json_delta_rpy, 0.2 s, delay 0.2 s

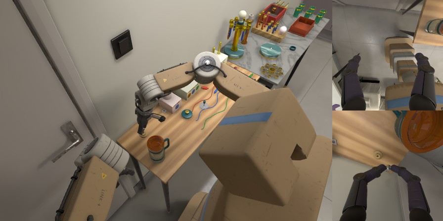R 511 -113 138, 18 5 -98, -26 97 0, 11, tips 0 -13 146, 0 15 146. L 366 184 277, 0 0 -100, 0 -100 0, 126, tips 0 75 146, 0 -74 147. Base. Camera 80 269 985, 37 -49 -79, -83 -56 -5

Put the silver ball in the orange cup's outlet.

{"right": {"position": {"x": -32.1, "y": 10.7, "z": 8.8}, "grip": 0.00}, "left": {"position": {"x": -0.1, "y": 0.4, "z": 0.0}}}
